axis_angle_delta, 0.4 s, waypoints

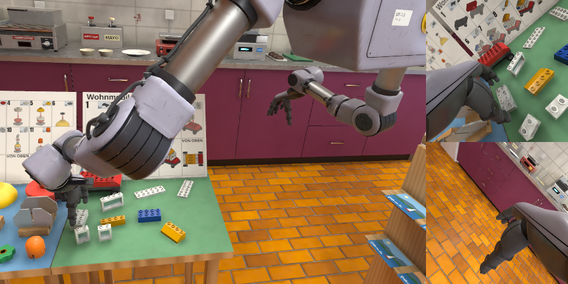R 491 -317 148, 0 0 -100, 100 0 0, 96, tips 15 -12 123, 26 105 124, 5 106 125, -16 106 122, -40 102 103. L 356 515 45, 0 0 -100, -91 41 0, 76, tips 15 -1 125, 25 -92 126, 5 -92 126, -11 -40 66, -27 -38 60. Base. Camera -393 585 597, 76 -49 -43, -52 -85 7

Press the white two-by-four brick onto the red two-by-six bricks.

right position: 0.0 0.0 0.0
left position: 0.1 0.0 -2.7; rotation: -0.75 0.06 -0.66 0.6; gripper: 6.8; thumb: 0.0 -0.3 0.0; index: 0.0 0.4 0.0; middle: 0.0 0.5 0.0; ring: 0.0 0.0 0.0; little: 0.0 0.0 0.0
